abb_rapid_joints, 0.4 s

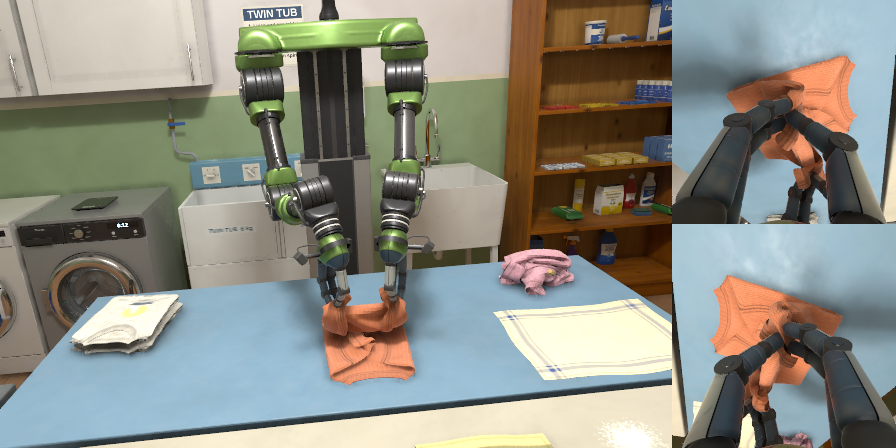R joints -14 28 85 8 -74 169, 670 -63 977, 0 0 -100, -90 -43 0, 0, tips 0 -7 145, 12 7 147, -12 11 146. L joints -13 27 86 8 -74 169, 669 70 977, -1 0 -100, 91 -42 -1, 0, tips 0 10 145, 12 -1 147, -12 -3 146. Torso joints 677. Base. Camera 1620 -101 1458, -95 5 -31, 7 100 -6
T_ROB_R: MoveAbsJ [-13.8,27.7,84.9,7.9,-73.5,168.5], vmax, fine, tool0;
T_ROB_R: g_MoveTo 0.0;
T_ROB_R: Set_thumb [0.0,-7.5,145.4];
T_ROB_R: Set_index [11.5,7.4,147.3];
T_ROB_R: Set_middle [-11.5,10.5,146.0];
T_ROB_L: MoveAbsJ [-13.1,27.4,85.5,7.7,-73.8,168.9], vmax, fine, tool0;
T_ROB_L: g_MoveTo 0.0;
T_ROB_L: Set_thumb [0.0,9.8,144.6];
T_ROB_L: Set_index [11.5,-1.0,146.6];
T_ROB_L: Set_middle [-11.5,-2.7,146.2];
Set_torso [677.5];
Set_base [0.0,0.0,0.0];

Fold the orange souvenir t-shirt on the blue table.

T_ROB_R: MoveAbsJ [-12.9,32.0,71.9,7.9,-64.8,167.9], vmax, fine, tool0;
T_ROB_R: Set_thumb [0.0,20.5,128.2];
T_ROB_R: Set_index [11.5,-15.7,134.7];
T_ROB_R: Set_middle [-11.5,-9.9,136.4];
T_ROB_L: MoveAbsJ [-12.5,31.4,72.7,7.6,-64.8,168.4], vmax, fine, tool0;
T_ROB_L: Set_thumb [0.0,-15.7,130.2];
T_ROB_L: Set_index [11.5,20.9,134.0];
T_ROB_L: Set_middle [-11.5,17.2,134.9];
Set_base [0.1,0.1,0.0];
